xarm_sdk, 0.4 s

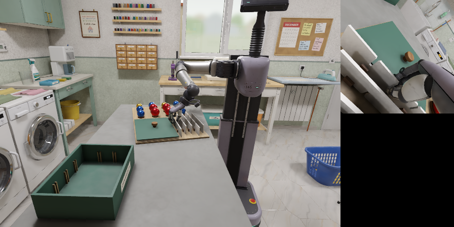R 291 -418 916, 0 0 -100, 38 -92 0, 1, tips 13 32 105, 20 45 105, 6 46 105, -9 35 52. Base. Camera 1242 -291 1315, -93 -15 -34, -17 99 2
arm.set_servo_cartesian([290.8, -417.5, 916.4, 179.9, 0.3, 22.6])
arm.set_gripper_position(9)
arm.move_thumb(12.9, 32.0, 104.7)
arm.move_index(20.1, 45.4, 105.4)
arm.move_middle(5.5, 45.5, 105.0)
arm.move_ring(-8.7, 34.8, 51.6)
base.move(0.0, 0.0, 0.0)

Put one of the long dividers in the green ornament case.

arm.set_servo_cartesian([290.9, -417.8, 942.4, 179.9, 0.3, 22.5])
arm.set_gripper_position(0)
arm.move_thumb(13.0, 36.6, 103.4)
arm.move_index(19.7, 43.6, 104.7)
arm.move_middle(5.3, 44.5, 104.5)
arm.move_ring(-8.7, 34.9, 51.5)
